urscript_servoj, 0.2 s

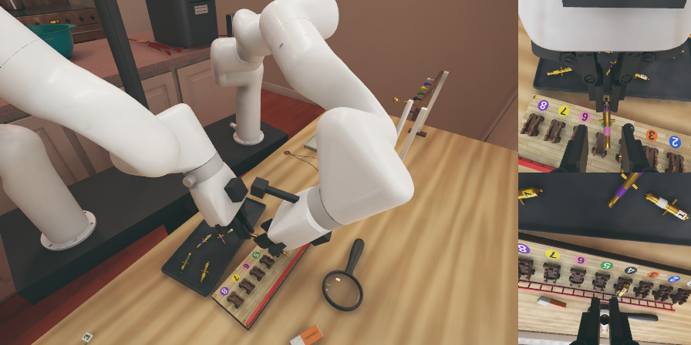R joints 133 -14 -100 142 -73 19 -108, 445 -54 102, 45 16 -88, -39 92 -3, 8. L joints 35 48 -13 67 36 95 -140, 505 -33 119, -57 -23 -79, -37 93 0, 30. Camera 706 -270 545, -53 55 -65, 71 70 1
servoj([2.3146, -0.2474, -1.7538, 2.4830, -1.2661, 0.3271, -1.8852]) # right
rq_move(233) # right
servoj([0.6195, 0.8322, -0.2318, 1.1693, 0.6257, 1.6615, -2.4476]) # left
rq_move(169) # left

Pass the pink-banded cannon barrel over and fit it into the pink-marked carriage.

servoj([2.3772, -0.2679, -1.8201, 2.4674, -1.3017, 0.3465, -1.8349]) # right
rq_move(255) # right
servoj([0.5849, 0.8538, -0.2293, 1.0960, 0.6169, 1.7162, -2.4434]) # left
